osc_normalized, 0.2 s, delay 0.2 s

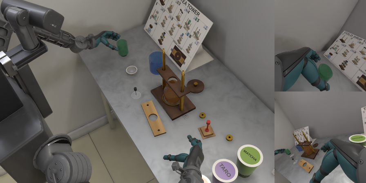R 391 -351 1003, 7 82 -57, 100 -9 0, 96, tips 15 -12 123, 21 106 124, 4 106 125, -13 107 122. L 673 343 890, 60 -61 -53, -71 -71 1, 83, tips 15 2 124, 21 -96 125, 4 -96 125, -12 -97 121. Base. Camera -23 -696 2010, 38 50 -78, 73 -68 -8

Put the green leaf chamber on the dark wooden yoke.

[0.000, 0.000, 0.000, 0.000, 0.000, 0.000, -1.00, 0.000, 0.000, 0.000, 0.000, 0.000, 0.000, 0.000, 0.000, 0.000, 0.000, 0.000, 0.000, 0.035, -0.031, -0.040, 0.000, 0.000, 0.000, -0.74, 0.000, 0.000, 0.000, 0.000, 0.000, 0.000, 0.000, 0.000, 0.000, 0.000, 0.000, 0.000, 0.000, 0.000, 0.000]
